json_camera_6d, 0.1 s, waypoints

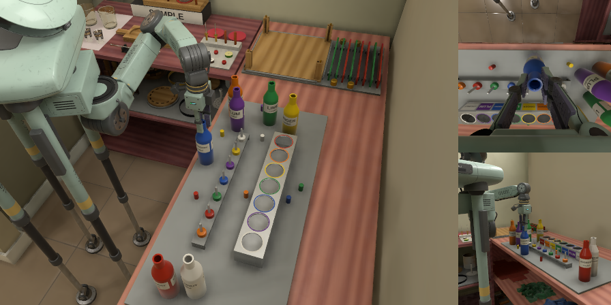R -86 -90 1157, 3 67 74, 31 -71 63, 24. Base. Camera 981, -4 -67 -74
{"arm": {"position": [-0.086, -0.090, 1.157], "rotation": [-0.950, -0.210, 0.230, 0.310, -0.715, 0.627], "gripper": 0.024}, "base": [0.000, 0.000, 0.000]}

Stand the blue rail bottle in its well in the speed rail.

{"arm": {"position": [-0.086, -0.096, 1.149], "rotation": [-0.950, -0.210, 0.230, 0.310, -0.714, 0.627], "gripper": 0.000}, "base": [0.001, 0.000, 0.000]}
